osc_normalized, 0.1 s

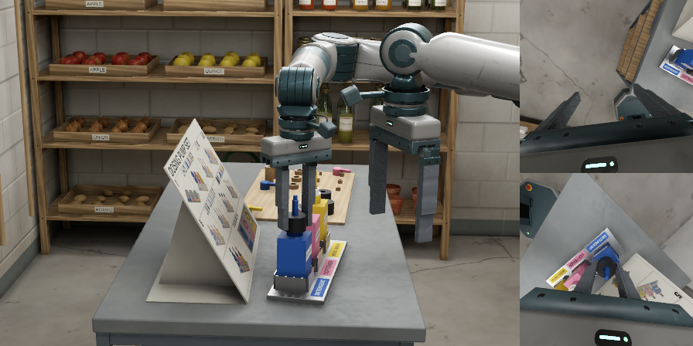R 698 -31 144, 0 0 -100, 99 14 0, 41. L 675 312 254, 0 0 -100, 0 -100 0, 128. Base. Camera 1323 1401 679, -35 -90 -27, -93 36 0

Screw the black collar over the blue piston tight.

[0.000, 0.000, 0.000, 0.000, 0.000, 0.000, 0.48, 0.000, 0.000, 0.000, 0.000, 0.000, 0.000, -1.00, 0.000, 0.000, 0.000]
